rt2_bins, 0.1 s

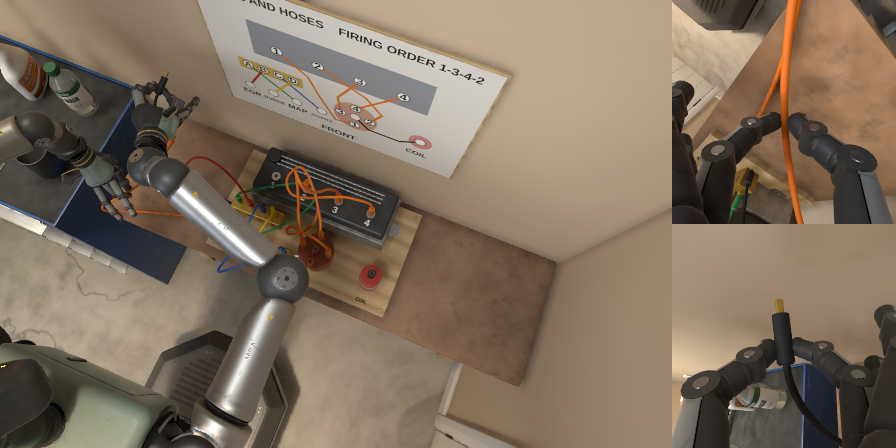R 713 195 371, 82 47 -32, 13 -70 -70, 7, tips 0 -13 143, 23 78 145, 0 12 145, -23 78 145. L 526 308 90, -7 -37 -93, 79 55 -28, 3, tips 0 12 146, 23 -78 145, 0 -9 148, -23 -87 141. Base. Camera 308 -400 1309, 27 11 -96, 38 -93 0

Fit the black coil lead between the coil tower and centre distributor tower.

0 130 127 134 128 128 130 255 128 128 128 128 128 128 128 128 128 128 128 128 128 128 128 128 128 128 255 128 128 128 128 128 128 128 128 128 128 128 128 128 128 128
